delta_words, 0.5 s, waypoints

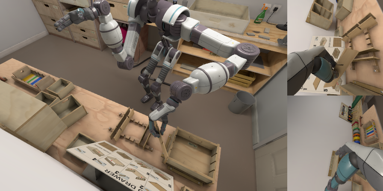R -377 311 742, -3 -8 -100, -95 32 1, 119, tips 21 -14 152, 30 130 154, 6 130 155. L 101 681 306, 12 83 -55, 98 0 21, 1, tips 21 -47 153, 30 -68 154, 6 -68 154. Base. Camera 849, 2 77 64, 100 -3 0

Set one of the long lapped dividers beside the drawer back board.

Rt500500500 L right 120 near 81 ccw 35 tipright 1 close 1t502484494i499510496m500505498 B500500500
